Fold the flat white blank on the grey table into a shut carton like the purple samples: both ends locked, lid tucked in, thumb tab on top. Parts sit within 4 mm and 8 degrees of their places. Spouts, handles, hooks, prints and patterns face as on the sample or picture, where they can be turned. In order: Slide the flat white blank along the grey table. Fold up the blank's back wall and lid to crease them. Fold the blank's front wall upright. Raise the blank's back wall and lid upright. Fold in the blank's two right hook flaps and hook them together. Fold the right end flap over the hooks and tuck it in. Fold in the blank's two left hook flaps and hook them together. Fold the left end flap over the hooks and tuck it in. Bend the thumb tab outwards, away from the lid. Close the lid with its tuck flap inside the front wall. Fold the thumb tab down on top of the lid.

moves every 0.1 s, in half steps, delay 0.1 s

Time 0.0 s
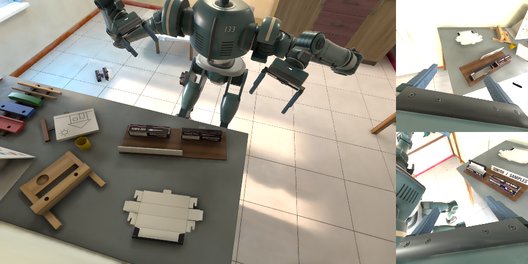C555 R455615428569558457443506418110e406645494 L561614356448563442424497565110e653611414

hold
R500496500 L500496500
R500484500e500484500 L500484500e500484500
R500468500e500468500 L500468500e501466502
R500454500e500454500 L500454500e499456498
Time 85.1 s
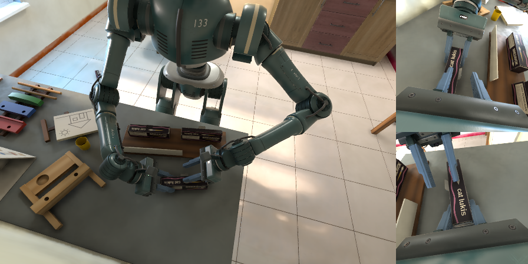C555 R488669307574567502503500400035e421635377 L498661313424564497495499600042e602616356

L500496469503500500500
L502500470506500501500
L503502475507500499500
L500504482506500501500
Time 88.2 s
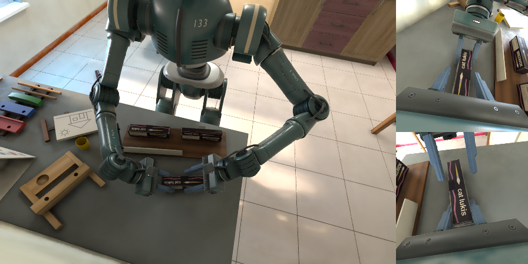C555 R488669307574567503503500400035e421635376 L501660307424565499496497600053e602616355

L523518507497500497500
L513534503
L507544499499500498500
L504544499499500498500
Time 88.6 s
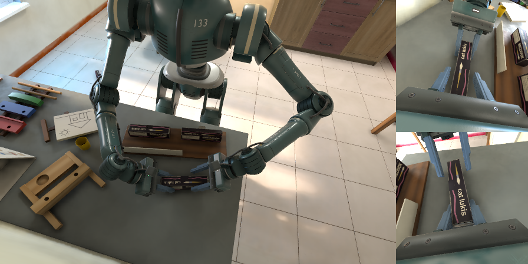C555 R488669307574567503503500400035e422635376 L505665309425566498496499600053e604617357

L504534499
L503524500499500498500
L503512500
hold
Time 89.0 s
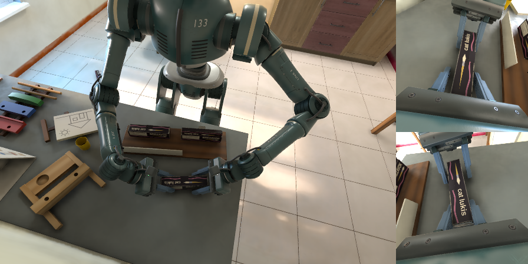C555 R488669307574567503503500400035e422635376 L506671309426567497496500600053e603618358

hold
R500500500500500500495 L500500500500500500495
hold
L500500500500500500495
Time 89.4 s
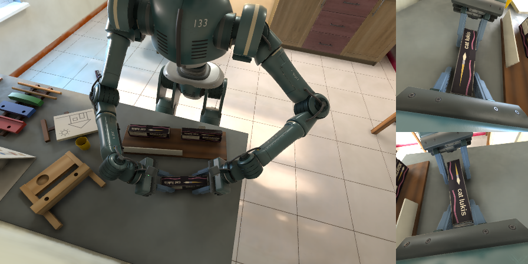C555 R488669307574567503503500400035e422635376 L506671309426567497496500600048e603619358

hold
L500500500500500500495
hold
L500500500500500500495
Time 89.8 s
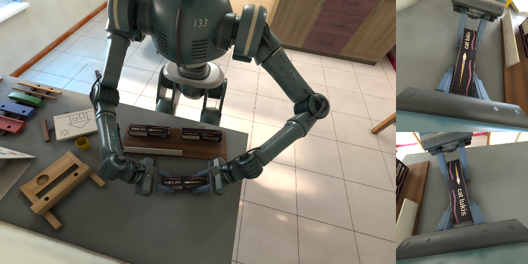C555 R488669307574567503503500400035e421635376 L506671309426567497496500600039e603619358

hold
L499500498500500500495
hold
hold
L500500500
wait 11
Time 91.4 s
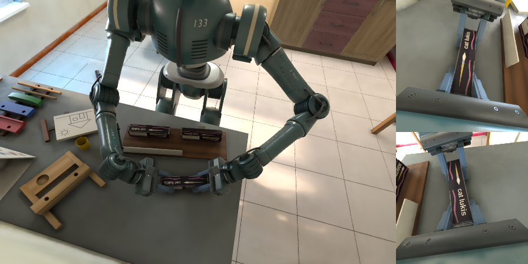C555 R488669307574567502503500400035e421635376 L506671309426567497496500600035e603619358

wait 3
R500500500500500500510 L500500500500500500510
R500500500500500500508 L500500500500500500508
hold
hold
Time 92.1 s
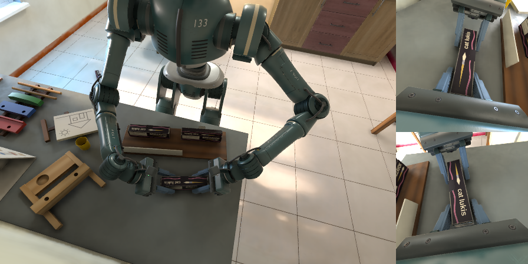C555 R488669307574567502503500400043e421635377 L506671309426567497496500600043e603619358

hold
hold
R489482499500500500527 L513480500500500500527
R473460499 L528458503
R457438501 L545436507
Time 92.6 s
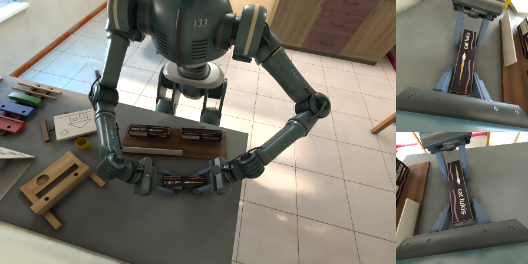C555 R485665307574567502503500400057e419634376 L509667309426567497496500600053e605616359

R448428509500498500500 L553428514
R440426518 L560426523
R441432525 L562434532
R451450525 L552450530500502500500
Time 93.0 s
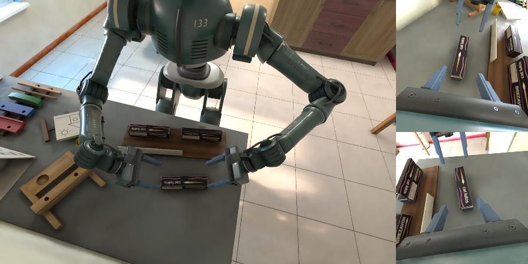C555 R474651310574567502503500400070e409631378 L521653313426567497496500600070e615605367

R465466518 L538466521
R482484509 L518482509
R494494502
R500500500 L500500500
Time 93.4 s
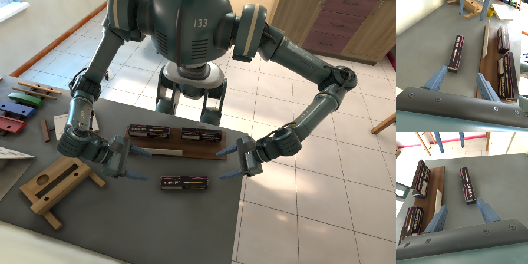C555 R469646313574567503504500400070e405630380 L526648316426567497496500600070e619601371

hold
hold
hold
hold
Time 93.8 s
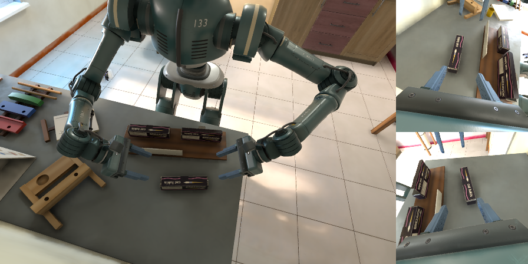C555 R469646313574567503504500400070e405630380 L526648315426567497496500600070e619601371

hold
hold
hold
hold
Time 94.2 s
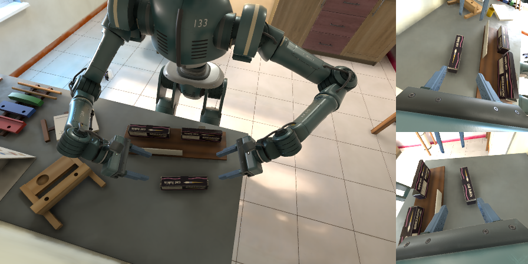C555 R469646313574567503504500400070e405630380 L526648315426567497496500600070e619601371

done
